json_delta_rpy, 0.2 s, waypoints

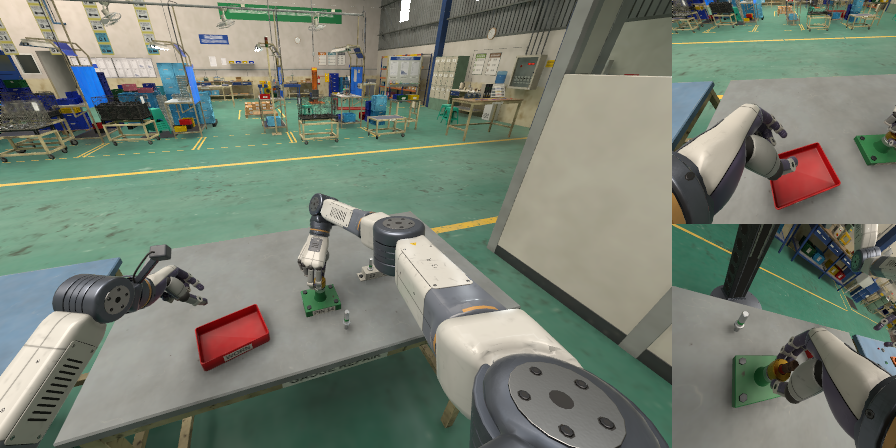R 580 -413 94, 1 1 -100, -54 84 0, 28, tips 16 24 124, 23 68 125, 6 66 125, -10 43 56, -22 42 51. L 656 -119 188, -10 -56 -82, -98 18 0, 21, tips 15 -22 124, 15 -72 126, 6 -43 74, -10 -40 67, -21 -39 60. Base. Camera 117 -61 643, 63 -58 -52, -67 -74 0

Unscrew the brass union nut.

{"right": {"position": {"x": -2.0, "y": -0.9, "z": 0.3}, "rotation": {"roll": -0.6, "pitch": 0.3, "yaw": 30.1}, "grip": 0.14, "thumb": {"thumb_x": 3.7, "thumb_y": 25.8, "thumb_z": -8.1}, "index": {"index_x": -1.8, "index_y": -14.6, "index_z": -4.5}, "middle": {"middle_x": -1.0, "middle_y": -10.0, "middle_z": -4.0}, "ring": {"ring_x": -0.3, "ring_y": -0.5, "ring_z": -0.5}, "little": {"little_x": 0.6, "little_y": -0.9, "little_z": 0.8}}, "left": {"position": {"x": -0.4, "y": -0.8, "z": 0.6}, "thumb": {"thumb_x": -0.2, "thumb_y": 0.3, "thumb_z": 0.0}, "index": {"index_x": -0.2, "index_y": -0.2, "index_z": 0.0}, "middle": {"middle_x": 0.0, "middle_y": 0.0, "middle_z": 0.1}, "ring": {"ring_x": 0.0, "ring_y": 0.0, "ring_z": 0.1}, "little": {"little_x": 0.2, "little_y": 0.0, "little_z": 0.1}}, "base": {"forward": 0.3, "left": 0.5, "turn_left": 0.0}}
